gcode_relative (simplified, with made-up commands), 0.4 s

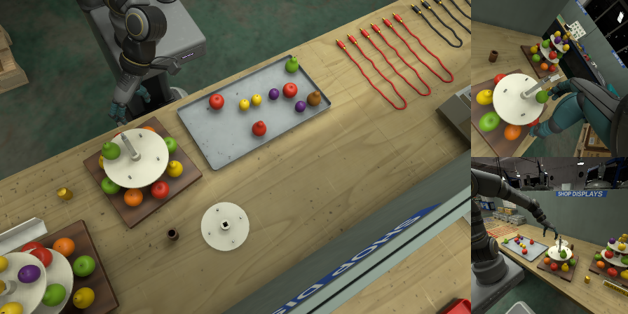R 390 -126 242, -2 3 -100, 32 -95 -3, 66, tips 12 0 105, 18 78 106, 3 78 105. Base. Camera 833 -153 909, -30 24 -92, 51 86 6

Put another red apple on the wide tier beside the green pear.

G91 G1 X-16.8 Y100.7 Z-29.9 A-0.9 B-0.3 C1.2 S65.9
